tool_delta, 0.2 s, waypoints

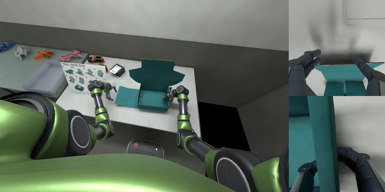R 226 839 445, 3 98 17, 100 -2 -9, 8, tips 0 -17 143, 12 9 145, -12 8 146. L -300 810 481, 25 97 -8, 30 0 96, 80, tips 0 49 145, 12 -48 146, -12 -48 147. Base. Camera 1648, 0 86 50, 100 0 0

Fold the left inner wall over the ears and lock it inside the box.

R496498511497500500498t500501500i500500500m500498499 L502502520499500499501t500500500i500500499m500501500
